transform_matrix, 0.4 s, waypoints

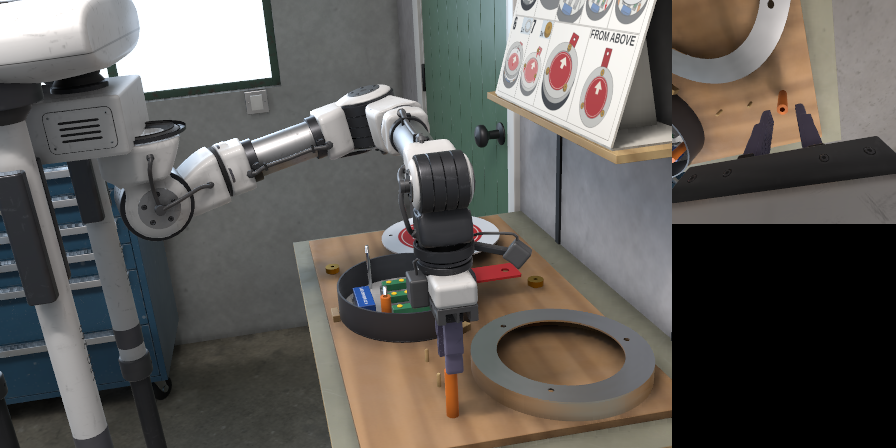R 609 -299 102, 1 0 -100, -4 -100 0, 31. Base. Camera 426 -1020 564, 8 93 -35, 99 -12 -10
matrix: 0.999 -0.036 0.010 0.609 -0.036 -0.999 -0.003 -0.299 0.011 0.002 -1.000 0.102; gripper: 0.031
base: 0.000 0.000 0.000

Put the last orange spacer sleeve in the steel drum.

matrix: 0.999 -0.044 -0.001 0.610 -0.044 -0.999 0.002 -0.296 -0.001 -0.002 -1.000 0.074
